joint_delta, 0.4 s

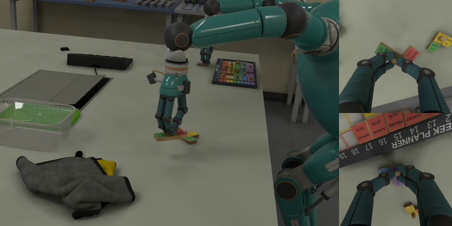R joints 107 60 -71 87 90 -89 -40, 583 -189 29, -1 0 -100, -1 100 0, 2, tips 0 -10 146, 12 10 147, -12 10 147. L joints 102 116 -97 58 -62 79 -141, 344 749 84, 0 0 -100, -23 -97 0, 2, tips 0 10 145, 12 -9 147, -12 -10 147. Torso joints 331. Base. Camera -70 1749 539, 36 -86 -36, -91 -41 7

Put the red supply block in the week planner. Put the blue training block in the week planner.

R516542522548521467430498t500502499i500498499m500499499 L515507566479454572504498t500498499i500502499m500500499 B500500500
